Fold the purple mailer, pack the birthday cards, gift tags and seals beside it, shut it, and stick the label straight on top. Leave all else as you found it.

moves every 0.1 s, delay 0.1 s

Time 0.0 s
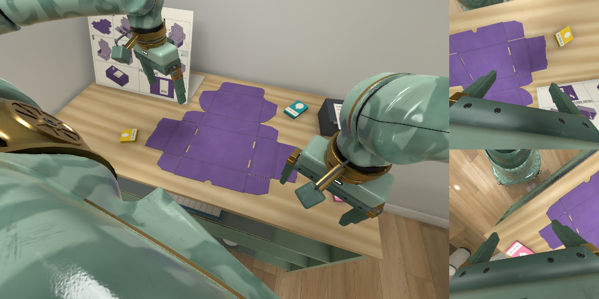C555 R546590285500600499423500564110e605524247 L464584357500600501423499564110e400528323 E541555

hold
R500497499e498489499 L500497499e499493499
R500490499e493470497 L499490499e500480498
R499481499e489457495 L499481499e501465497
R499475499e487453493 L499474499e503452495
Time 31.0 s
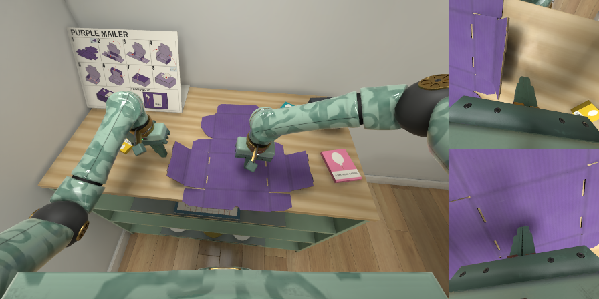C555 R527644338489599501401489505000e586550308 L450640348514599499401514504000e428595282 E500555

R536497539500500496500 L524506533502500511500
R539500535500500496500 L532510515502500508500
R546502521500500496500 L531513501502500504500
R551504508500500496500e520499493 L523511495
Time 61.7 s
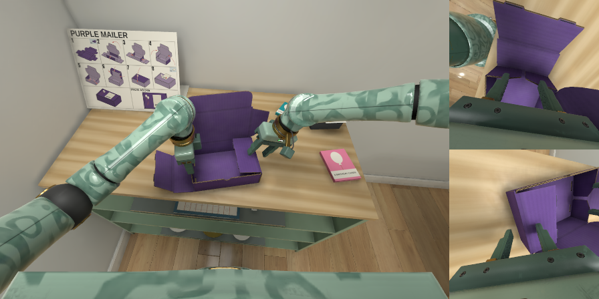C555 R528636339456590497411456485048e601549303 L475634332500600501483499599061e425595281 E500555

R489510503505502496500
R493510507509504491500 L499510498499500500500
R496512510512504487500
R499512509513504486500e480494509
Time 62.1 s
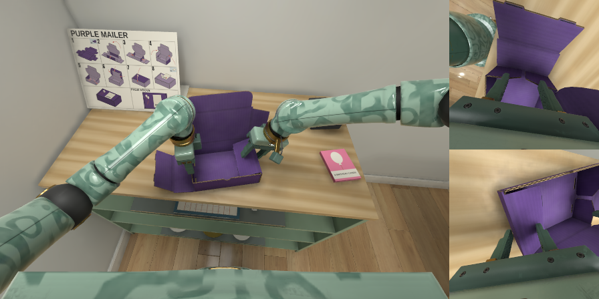C555 R525640342470594512405472484048e593546307 L475634332500600501483499599061e425595281 E500555

R501511507514504486500e485503505
R505511506515503487500
R508509507516502488500
R510507508517502490500
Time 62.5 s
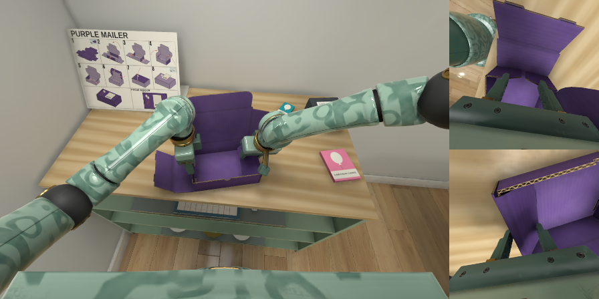C555 R527644344486594531402491483048e588548309 L475634332501600501483499599061e425595281 E500555

R511505508516502492500
R508503505510501495500e503513497
R504502503504501498500
hold
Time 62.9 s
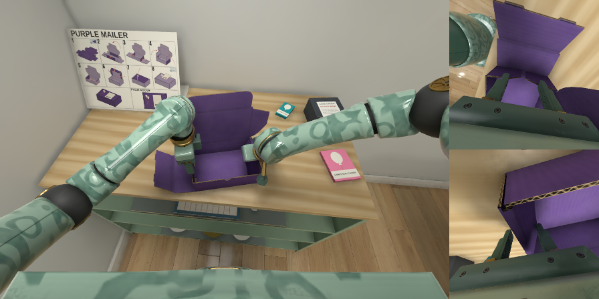C555 R530645346493588546401500484048e589552308 L475634332501600501483499599061e425595281 E500555

hold
R501502502507500496461
R501502502514500494500
R504504502515500494500 L498510498
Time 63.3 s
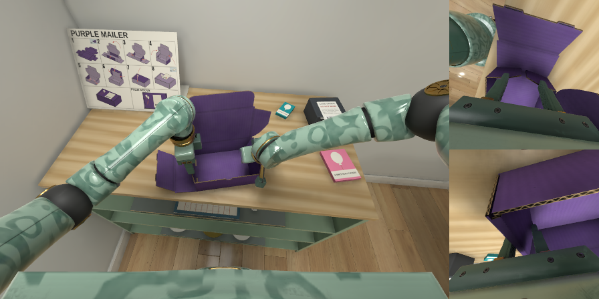C555 R530645346495583555401505484021e589555307 L475634332501600502483499599062e425595281 E500555

R502506501513500495500
R499507500508501496500
R498507499
hold
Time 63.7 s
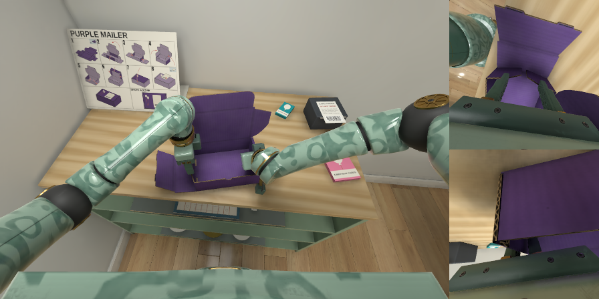C555 R530645347497576565402510484014e588559306 L475634332500600501483499599062e425595281 E500555

hold
R499506498499501498490
R500505499
R501505499499500498494
R502504500499501497494
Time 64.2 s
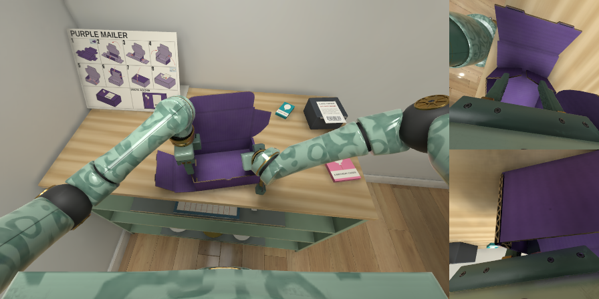C555 R530645347496576565402508484011e589559306 L475634332500600501483499599061e425595281 E500555

R503504500499502497495
Re493499503
hold
hold
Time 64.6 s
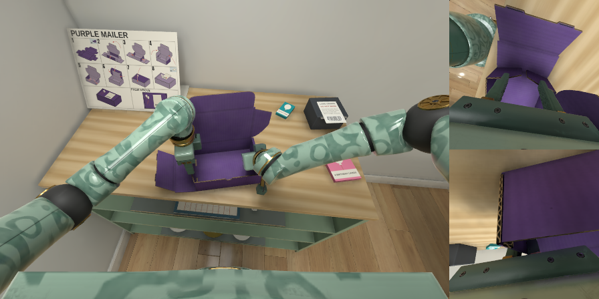C555 R531645346495576565402507484010e589558306 L475634332500600501483499599061e425595281 E500555

hold
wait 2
R503509500499501495507
R503514500e495513497
R503517500499502496507e496518495
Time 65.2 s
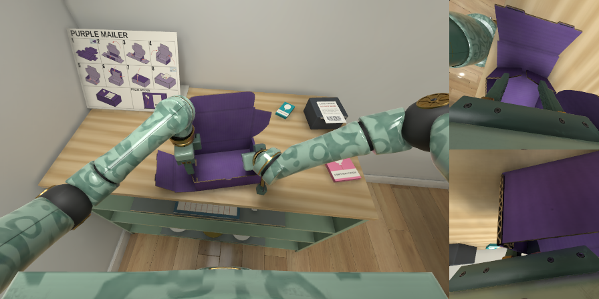C555 R531646347496576565402509484012e589560306 L475634332500600502483499599061e425595282 E500555

R503517500499501497507e497517495
R503516501
R503515501
hold
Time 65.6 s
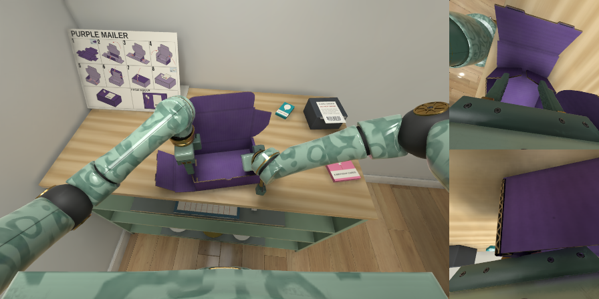C555 R531647347497578563402509483012e590562305 L475634333501600502483499599061e425595282 E500555

hold
R502515502502501498510
R502516502
R502515502
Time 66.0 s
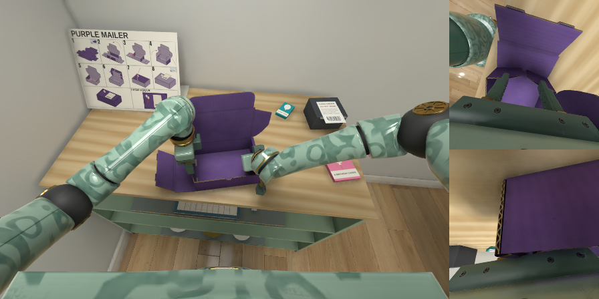C555 R531648346498579562402510483022e589562305 L475634332500600501483499599061e425595282 E500555

R502515502504501500500
hold
hold
hold
R502516503
R502517503
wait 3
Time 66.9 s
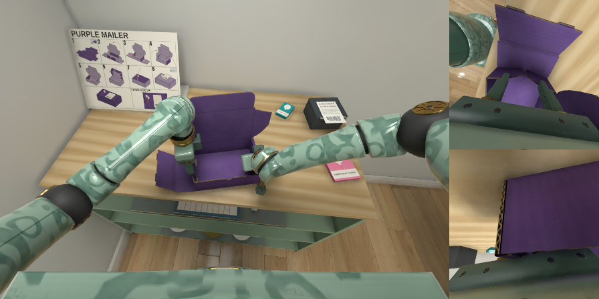C555 R531648346498579561402510483022e589561306 L475634333501600501483499599061e425595282 E500555

R502512503 L503507499
R502509503 L506503499
R502508503 L507494496
L505484492499499500500
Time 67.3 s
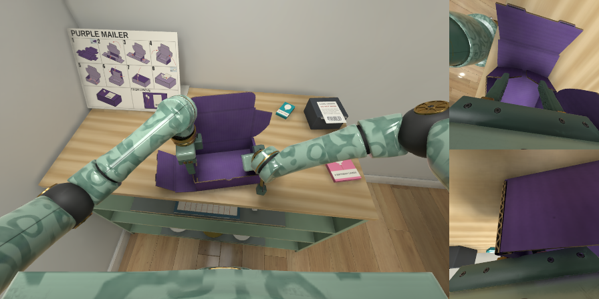C555 R531647346498579561402510483022e590561305 L477633331500600500483500599062e426595282 E500555

L496478492500492500500
L488481492499485499500e482490502
L481488493498481498500e478493497
L476495495498480498500e475495493
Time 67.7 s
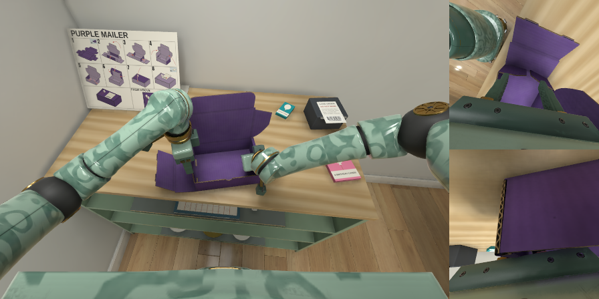C555 R531647346498578562402510484022e590562305 L471625327502600500462501592062e418591283 E500555

L474498496498481499500e475496491
L473498496498481499500
L473499496498481498500
L473499496498481498500
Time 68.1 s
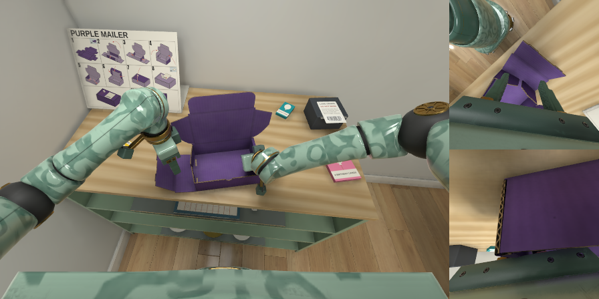C555 R531647346498578562402510484022e590562305 L461624325505600499440504580062e407589278 E500555

L474499496498481499500
L474499496498481499500e480496485
L474499496498482498500
L473499496498482498500
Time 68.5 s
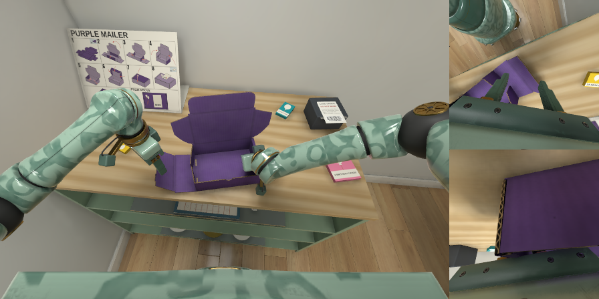C555 R531647346498578562402510484022e590562305 L448623322508600499418508557062e398587272 E500555

L474499496498481499500
L474501496499481499500
L477507498499481499500
L481514501498481499500e493504483
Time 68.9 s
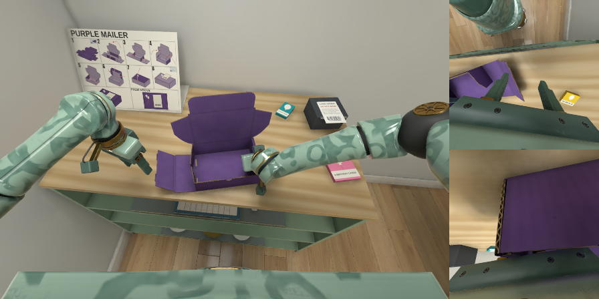C555 R531647346498578562402510484022e590562305 L437625320511599500405510531062e390584264 E500555

L489521504498482498500
L497525506499482498500
L501527507499481499500
L503527508499481499500
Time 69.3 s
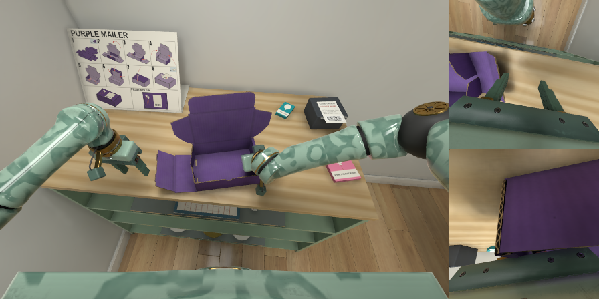C555 R531647346498578562402510484022e590562305 L436635323514599501401514504062e392588260 E500555

L503527508499481499500
L503524506499482499500
L502515504499489499500
hold
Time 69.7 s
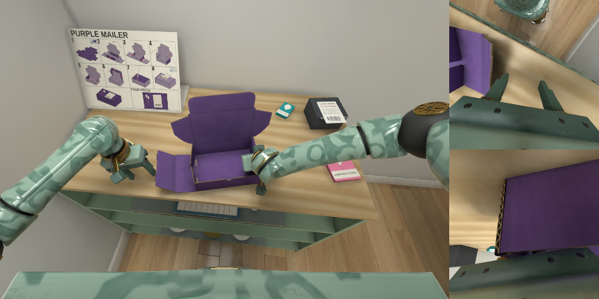C555 R531647346498578562402510484022e590562305 L436643325515599502403515483062e396593259 E500555

hold
hold
L519503505501501493486e510509498
L536504508502501485500e518515498
L537503508503501483500
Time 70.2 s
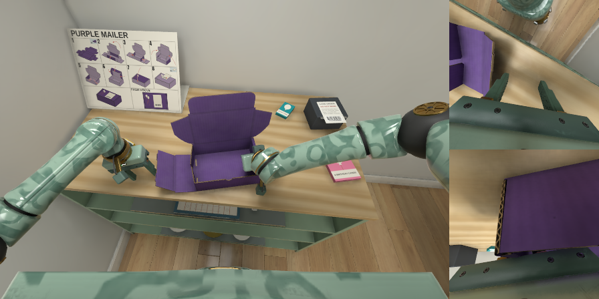C555 R531647346498578562402510484022e590562305 L442644326522597503404523484049e400596259 E500555

L529500506503500485500
L523492504502500487500
L521484504502500487500
L524483504502500486500
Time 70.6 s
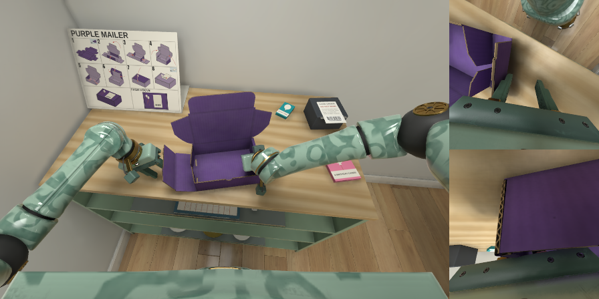C555 R531648346498578562402510484022e590562305 L453642328542590507411543486048e403598258 E500555

L528486505502500486500
L531489505501500491500
L533490505e517507510
L533493505
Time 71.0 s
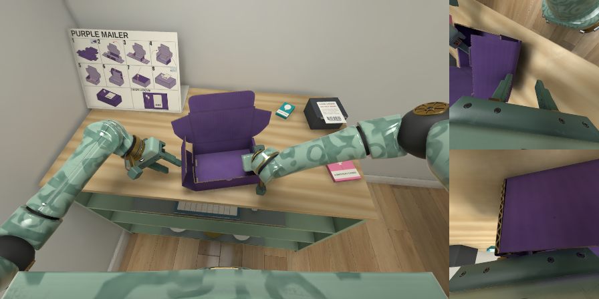C555 R531647346498578562402510484022e590562305 L467635330556582509419557487048e407601259 E500555

L532496505
L529499505499500504500
L525501505500500508500
L519505508503498512500
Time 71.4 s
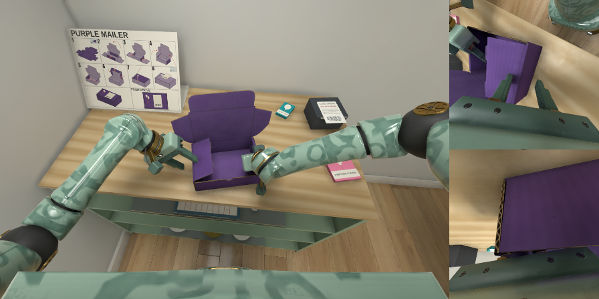C555 R532647346498578562402510484022e590562305 L477634332553584509417554487048e415601266 E500555

L511507511506496515500
L504509512508495517500
L501511512508495517500
L499512509509496517500
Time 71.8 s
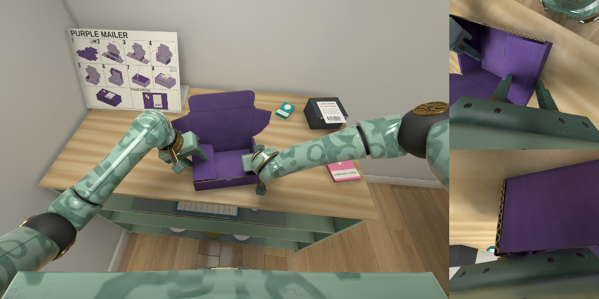C555 R531647346498578562402510484022e590562305 L481637336533593519408536486049e421602270 E500555

L497513507510497517500
L495511505510497516500
L492509504511497516500
L489507503513498515500
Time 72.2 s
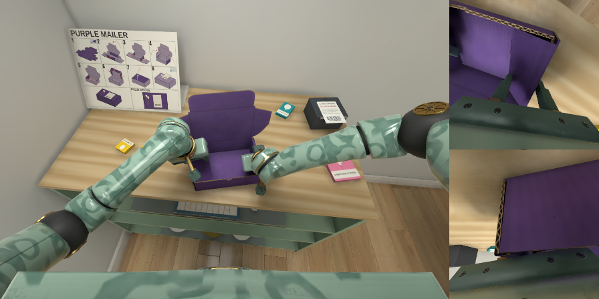C555 R531647346498578562402510484022e590562305 L480641338509594533402515484049e425603270 E500555

L488505503513499513500
L491504502508500508500
hold
hold
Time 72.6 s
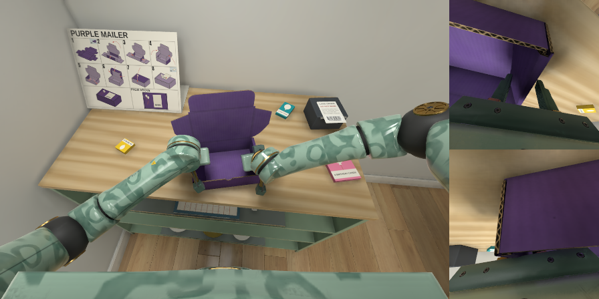C555 R531647346498578562402510484022e590562305 L476643339494588547401502484049e424604268 E500555

hold
L499502502506500505461
L500503503512500510500
L501503501513500510500
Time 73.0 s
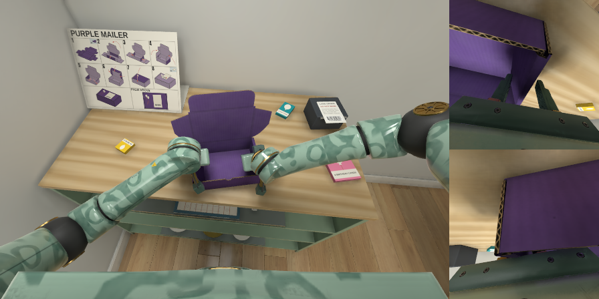C555 R531647346498578562402510484022e589562305 L476643339491585552401499484036e425605267 E500555

L495504502511500508500
L497507501506500506500
hold
L500508500
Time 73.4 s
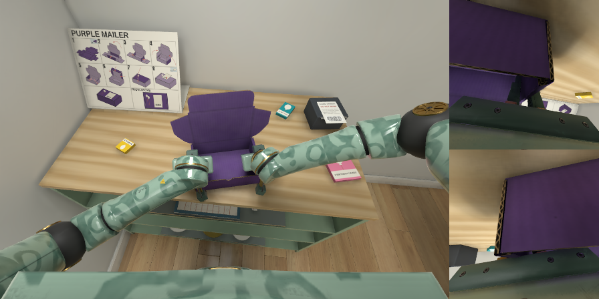C555 R531647346498578563402510484022e590562305 L476642340485576563401493485014e424605266 E500555

hold
hold
L500506500499499502490
L500504500
L500501500499499502494
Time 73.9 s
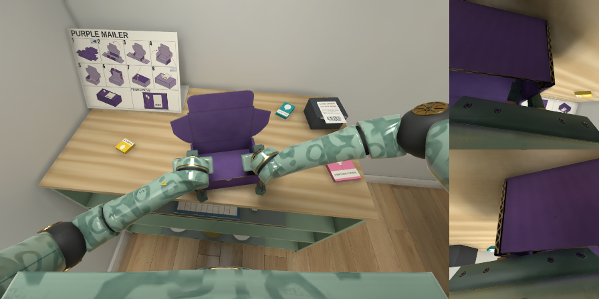C555 R531647346498578562402511484022e590562305 L476642339484576563401493485011e424605265 E500555

L500499500499499502495
L500499500499499502495
L500501501499499503495
hold
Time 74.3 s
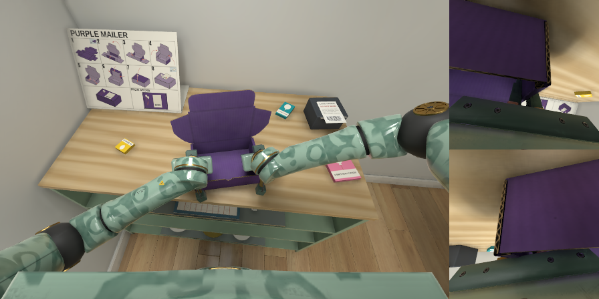C555 R531647346498578562402510484022e590562305 L476642339485576563401494485010e424605265 E500555

hold
L499511501499499503507
L499518501
L500518500498499502507
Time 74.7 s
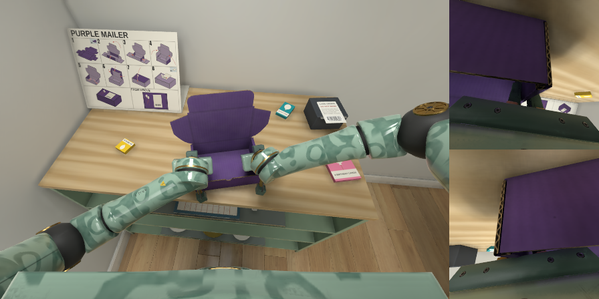C555 R531647347498578563402510484022e590562305 L475645340485575564401493484012e424606265 E500555

L500518500
L500514500498499502507
hold
L500511501
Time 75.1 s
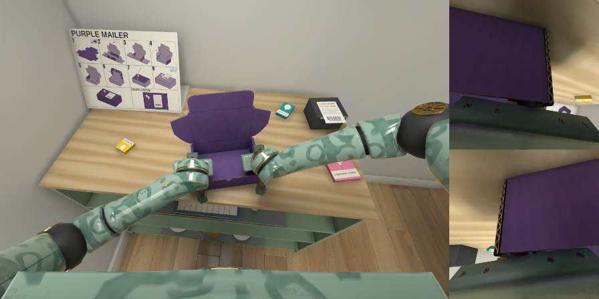C555 R531647347498578563402511484022e589562305 L476646339485577562401493484012e424606265 E500555

L500511501
hold
hold
R502512501 L500511502502499502510
R502514501 L500512502
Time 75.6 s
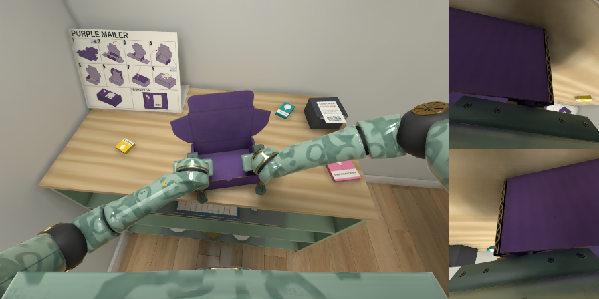C555 R531647347498578563402511484022e589562305 L476646339485577561401493484022e424606265 E500555

R502516501 L499512502
R502517502 L499512502
L499512502502500502500
R502516502
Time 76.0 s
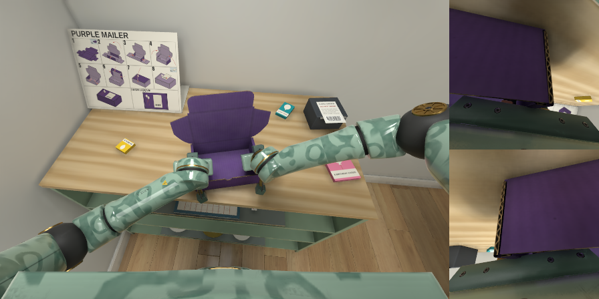C555 R531648347498579561402510484022e589562306 L475646339484578560401492485022e425606266 E500555

hold
hold
R503505500503501499540 L500500501502500501540e498499501
R503492498501501498540e501494501 L500487498500500500540e498499500
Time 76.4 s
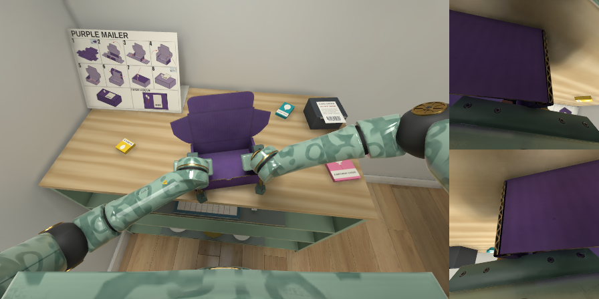C555 R531648346499580560402510484030e589561305 L475646338484579559401491485033e424605265 E500555

R503473493502500498540e508485502 L501469494502500500538e501501496
R504456487502500499540e515476500 L501456487502501500500e503502494
R514455484497501500540e523469497 L491456488499505500500e493499496
R525463487491501500500 L479463496496509500500e479492501
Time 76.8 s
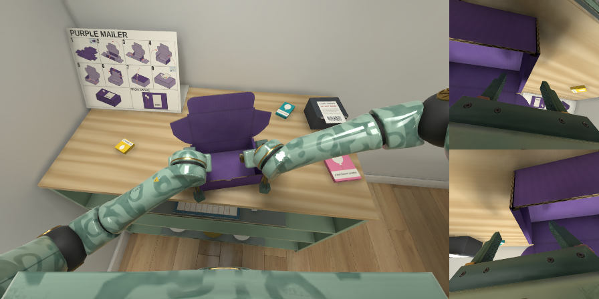C555 R534633341501581559402512485110e595551305 L474630334487579559401492488071e423606263 E500555

R538481493488501500500 L466481507495512500500
R548496498487501500500 L457496514495513500500
R552504500487501500500 L453504517494512500500
R553506500488501500500 L453505518494512500500
